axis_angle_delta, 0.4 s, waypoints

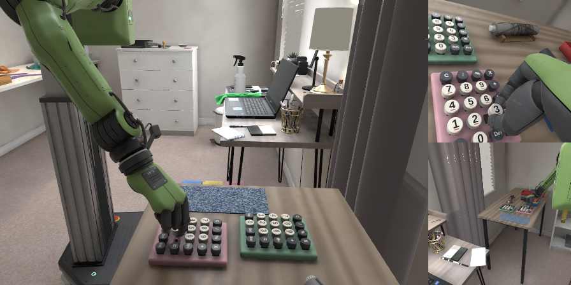R 296 -645 57, 11 10 -99, 68 -73 0, 6, tips 16 32 124, 16 62 125, 6 45 62, -10 43 56. Base. Camera 336 -1141 434, 7 93 -37, 100 -7 1

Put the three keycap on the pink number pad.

position: 0.0 0.0 -2.0; gripper: 0.0; thumb: 0.0 1.1 -0.3; index: 0.1 -1.1 -0.3; middle: 0.0 0.0 0.1; ring: 0.0 0.0 0.0
base: 0.0 0.0 0.0
